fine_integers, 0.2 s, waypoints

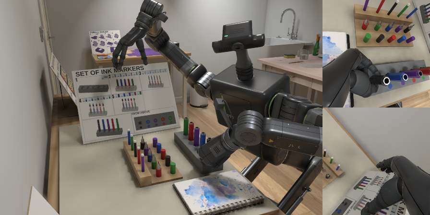R 499 -224 315, 0 0 -100, 100 0 0, 96, tips 15 -12 123, 21 106 124, 4 106 125, -13 107 122, -28 104 102. L 433 124 76, -53 -65 -54, -83 26 50, 3, tips 0 -32 123, 16 -55 125, 7 -45 63, -10 -43 56, -22 -42 52. Base. Camera 1026 709 536, -54 -77 -35, -81 58 -2
49885,-22411,31497,22210,22209,-1,9600,1496,-1203,12306,2110,10564,12424,395,10632,12533,-1254,10668,12163,-2814,10436,10223,43328,12411,7567,14761,-15567,1478,308,-5,-3178,12275,1628,-5472,12488,676,-4501,6310,-978,-4282,5645,-2213,-4204,5152,0,0,0

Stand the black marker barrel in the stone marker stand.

49894,-22404,31492,22214,22213,-7,9600,1492,-1200,12307,2112,10562,12425,393,10631,12533,-1256,10666,12164,-2815,10434,10224,43333,12409,7583,14759,-15567,1478,404,38,-3023,12274,1629,-5562,12483,672,-4454,6319,-983,-4289,5617,-2157,-4131,5196,16,-23,2
